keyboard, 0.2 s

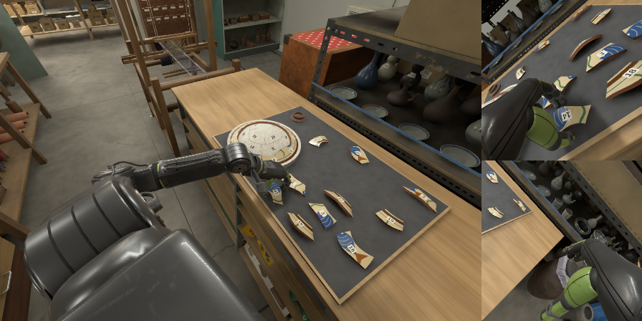R 470 230 -114, 0 100 0, 71 0 70, 96, tips 15 -12 123, 21 106 124, 4 106 125, -13 107 122, -28 104 102. L 114 561 406, 13 99 -1, -90 11 -42, 48, tips 15 -15 124, 24 -78 125, 6 -78 125, -10 -40 66, -21 -39 59. Base. Head 46 46. Camera 592, 0 72 70, 100 0 0

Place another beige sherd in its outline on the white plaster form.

L> f1 x7 thumb 0 -2 0 index 0 -2 0 middle 0 -2 0 ring 0 0 -1 little 1 0 -1
